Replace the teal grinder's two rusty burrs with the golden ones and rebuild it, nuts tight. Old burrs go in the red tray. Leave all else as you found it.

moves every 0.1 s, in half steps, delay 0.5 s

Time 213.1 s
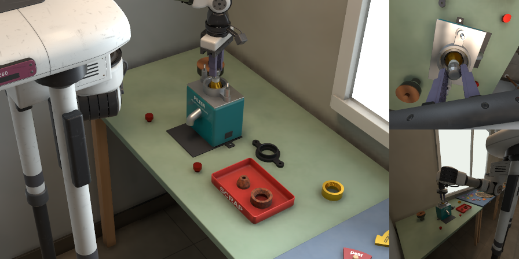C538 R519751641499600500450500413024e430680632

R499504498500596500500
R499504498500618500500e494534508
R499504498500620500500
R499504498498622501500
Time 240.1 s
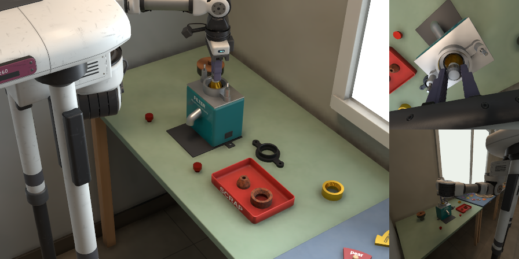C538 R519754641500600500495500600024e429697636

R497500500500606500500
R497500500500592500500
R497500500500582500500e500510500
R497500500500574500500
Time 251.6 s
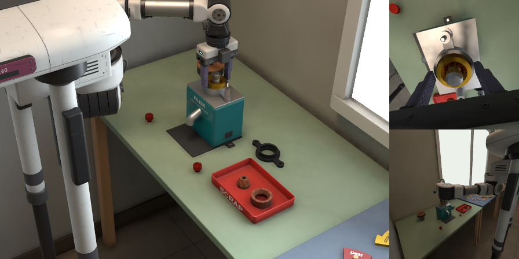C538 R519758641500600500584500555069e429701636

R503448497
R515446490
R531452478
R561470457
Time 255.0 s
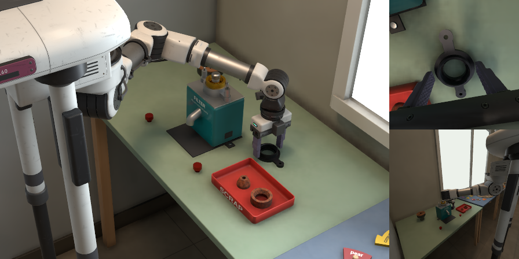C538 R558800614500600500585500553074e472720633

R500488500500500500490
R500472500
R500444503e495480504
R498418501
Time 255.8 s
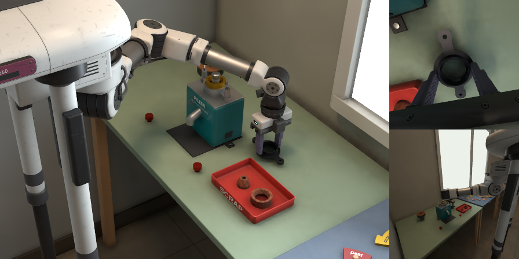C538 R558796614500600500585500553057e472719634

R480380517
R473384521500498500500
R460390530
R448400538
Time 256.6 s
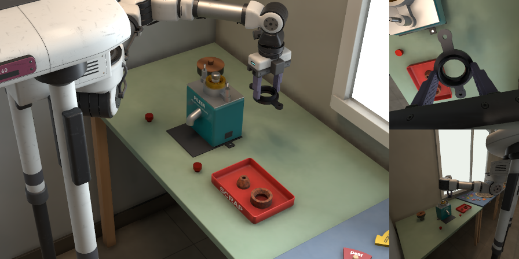C538 R552749618500600500584500554057e464696636

R415538561498498501500
R429550549
R454546532
R478536517
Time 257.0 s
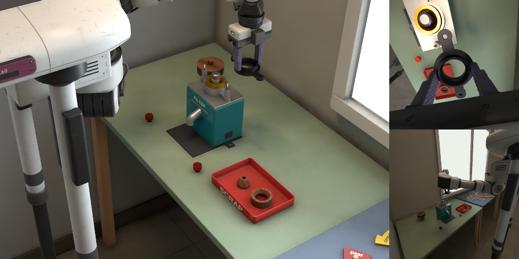C538 R538735628500600500584500554057e450690637

R492518507
hold
R500500500
hold
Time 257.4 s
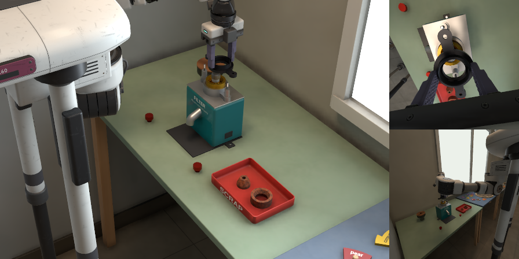C538 R521743640500600499584501555057e433694636

hold
R500502500
R499508498500502500500
R499516498
R500520500
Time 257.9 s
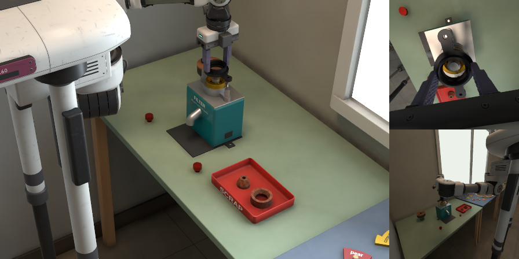C538 R519746642500600499584501555057e429697636

R500522500
R502522499
R500520500
R500516500
R500510500
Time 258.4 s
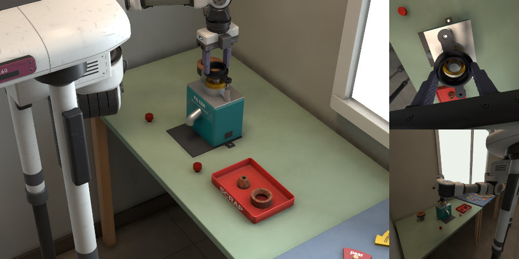C538 R519748641500600499584501554057e429698636

hold
hold
R500502500500500500513
R500500500500500500517
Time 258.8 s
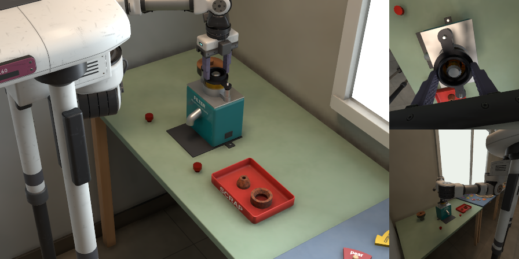C538 R519753641500600499584501554057e429700636

hold
hold
hold
R500496500
R500482500
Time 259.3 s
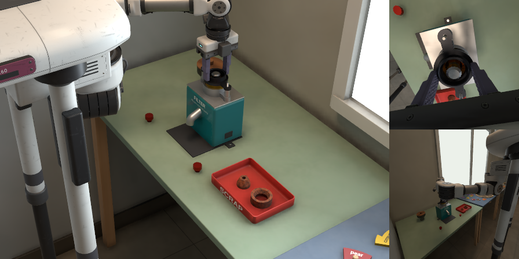C538 R519753641500600499584501554057e429700636

R497468500500498500464
R480464504500488500500
R454470511500472500500
R422480521500450500500
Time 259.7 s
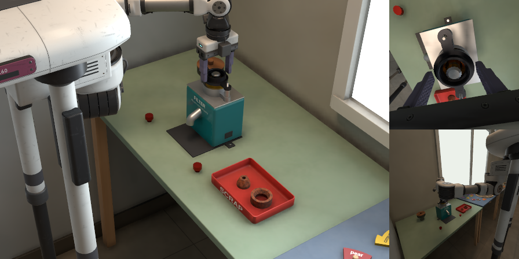C538 R519753641500600499584501554074e429700636

R393494527500430500500
R382514529500414500500
R382534529500404500500
R391556527498398501500e408528453
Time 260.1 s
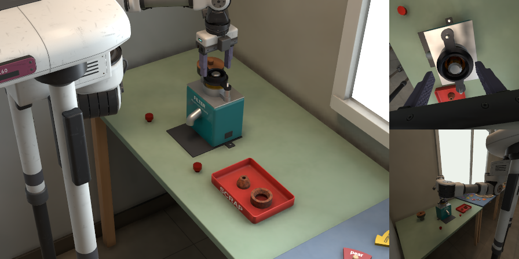C538 R519749641500600499584501555073e428697636

R401574523498396501500
R417592520500396500500
R434606516501400502500
R453612510501410502500
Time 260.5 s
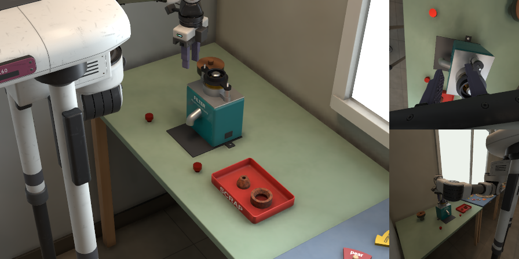C538 R498747647500600500548500588038e409696629

R471612507500424500500
R484592503500444500500
R493564501500464500500
R497532500501484502500
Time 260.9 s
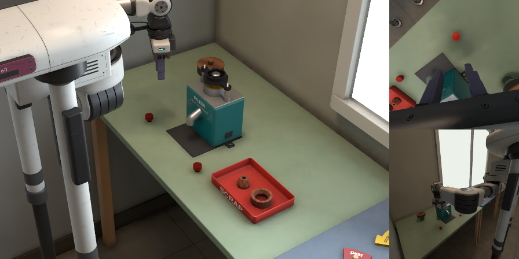C538 R477761652500600500475501597038e392703620

R500510500
R503500500500500500500
hold
R500504500
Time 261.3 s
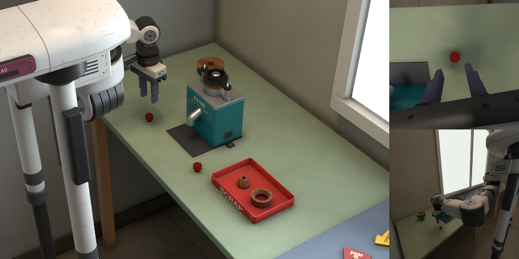C538 R470782654500600499430501572038e388713616

R500522500
R502542499e504528499
R502550499
R499548498
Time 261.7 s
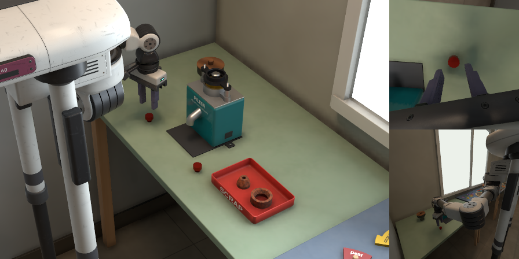C538 R469788654500600500423500563038e388715616

R500528500
R500510500
hold
hold
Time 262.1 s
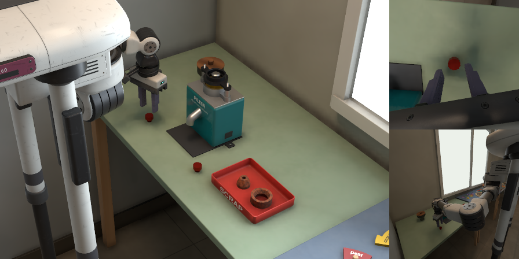C538 R470792654500600500422500563038e389718616

R498502501500500500479
R498502501500500500462
hold
hold
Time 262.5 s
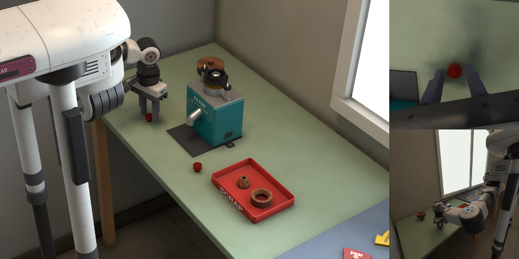C538 R470799654500600500423500563038e390722616

hold
hold
hold
hold
R500490500
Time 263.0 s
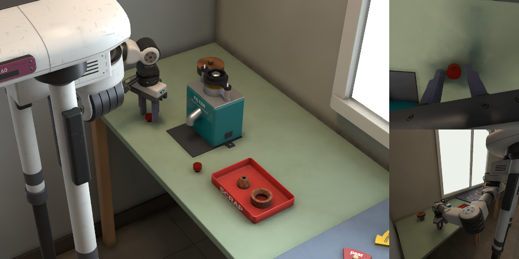C538 R469799654500600500423500563038e389722616

R500472500500496500500
R503444500500478500500
R511418501500456500500
R524398500500432500500
R540388500500414500500
R552390499498402501500
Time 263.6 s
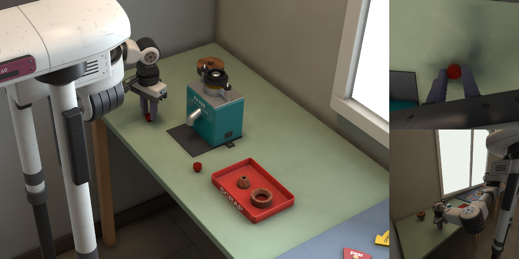C538 R469799654500600500423500563025e389721616

R562398501498396501500
R571408502500396500500
R579414499500396500500
R588420500500398500500e575462540
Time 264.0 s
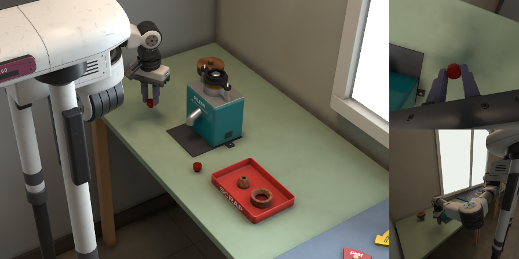C538 R472783654500600500407500538025e389715617

R596428501500402500500
R594444500500418500500
R581462501500440500500
R554488501502464499500
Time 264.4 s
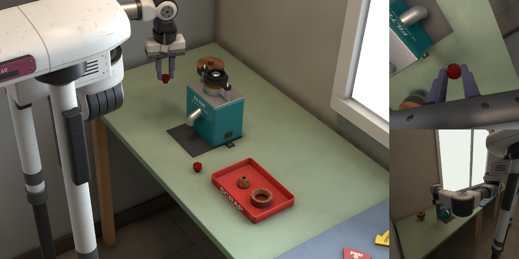C538 R484761654499600500406499467025e399705625

R527510500502480499500
R508514501
R503506500
hold
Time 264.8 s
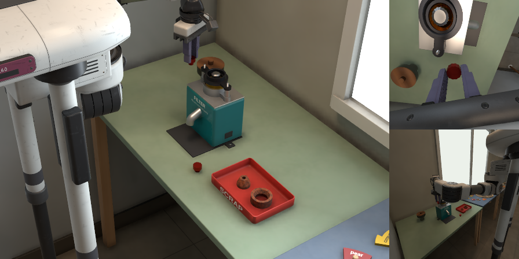C538 R504746654499600500448499415025e416697633

hold
R500502500
R500506500
R500512500
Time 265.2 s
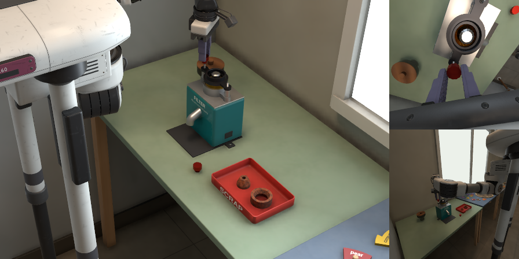C538 R511745654500600500464500407025e423696635

R500516500
R500518500
R500514500
R500508500
hold
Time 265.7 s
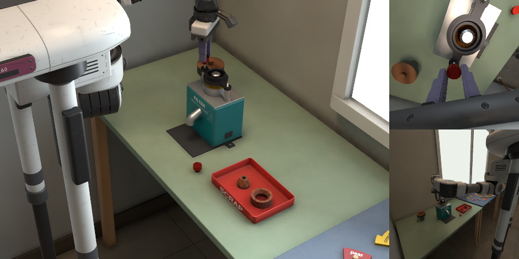C538 R511746654500600500464500407025e423696635

hold
R500504500500548500500
R500504500500596500500
R500504500500618500500
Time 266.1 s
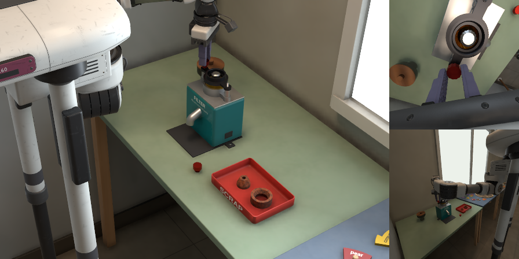C538 R511749654500600500464500407025e423697635

R500504500500620500500e501520502
R500504500500622500500
R500504500500622500500
R500504500500622500500
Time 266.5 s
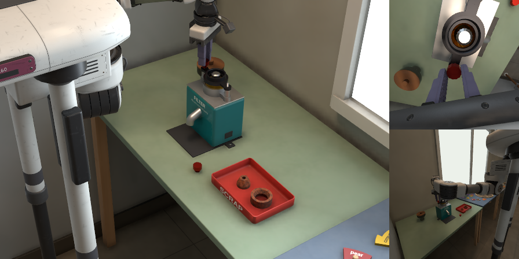C538 R511749654500600500444500417025e423698635

R500504500500622500500
R500504500500622500500
R500504500500622500500
R500504500500622500500e497514500
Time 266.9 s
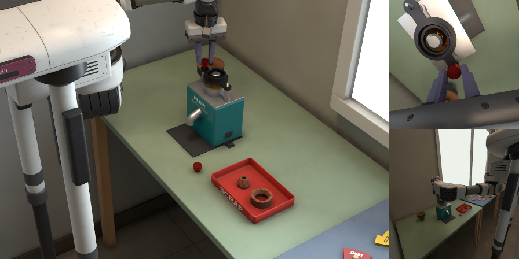C538 R511749654500600500401500488025e423700635

R500504500500622500500
R500504500500620500500
R500504500500620500500
R498504501500622500500
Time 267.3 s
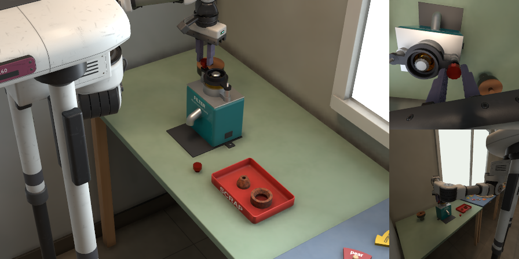C538 R511749654500600500427500568025e423701635

R498504501500622500500
R498504501500622500500e504512502
R498504501500622500500
R500504500500622500500
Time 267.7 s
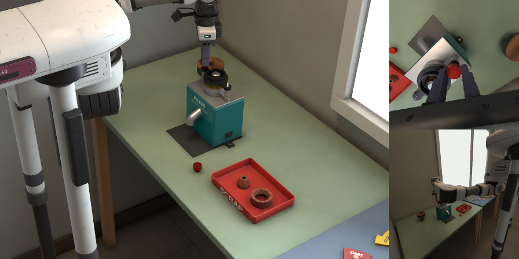C538 R512749654500600500504500600025e424703635

R498504501500620500500
R498504501500620500500
R498504501500620500500e500510500
R500504500500620500500
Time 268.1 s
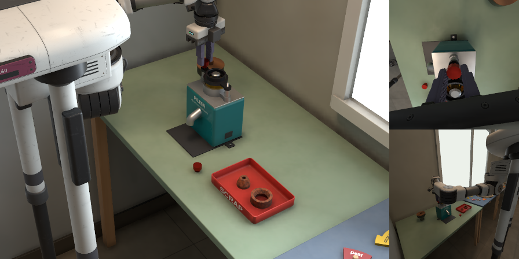C538 R511749654500600500579500561025e424704635

R500504500500614500511
R500504500500576500500
R500504500500534500500
hold
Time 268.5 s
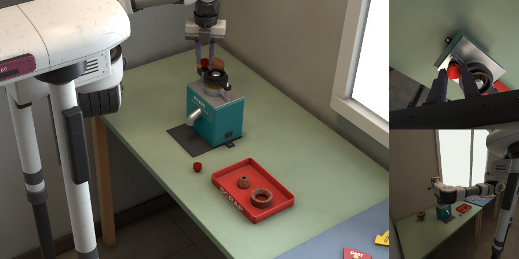C538 R511749654500600499598500478025e424704635

hold
R498500501
hold
hold
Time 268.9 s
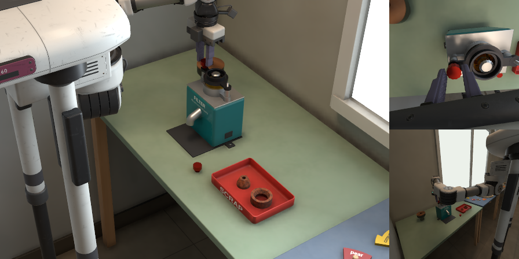C538 R511750654499600500564500423034e424705635

hold
R500500500500452500500
R500500500500404500500
R500500500500382500500
R500500500500382500500e501504502
R500500500500380500500
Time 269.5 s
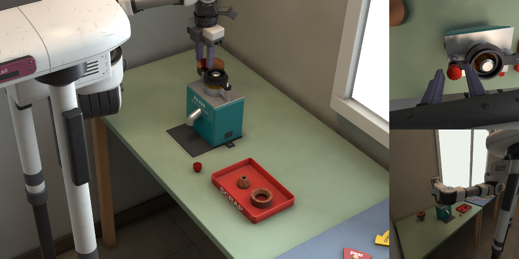C538 R511750654500600500563500422036e424705635

R502500499500380500500
R500498500500380500500
R500498500500380500500
R500500500500380500500
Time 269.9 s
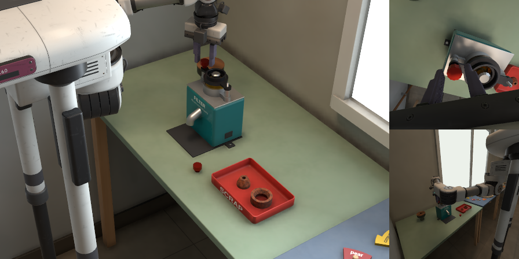C538 R511750654500600500594500466036e424705635

R500500500500380500500
R500500500500380500500
R500500500500380500500e500498500
R500500500500380500500
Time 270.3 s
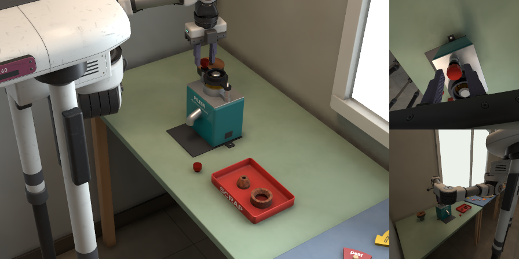C538 R511750654500600500587500550036e424705635

R500500500500380500500
R500500500500380500500
R500498500500380500500
R500500500500380500500
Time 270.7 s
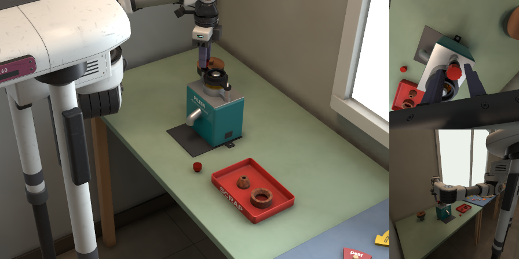C538 R511750654500600500518500598036e423703635

R500500500500380500500e500500500
R500500500500380500500
R500500500500380500500
R500500500500380500500
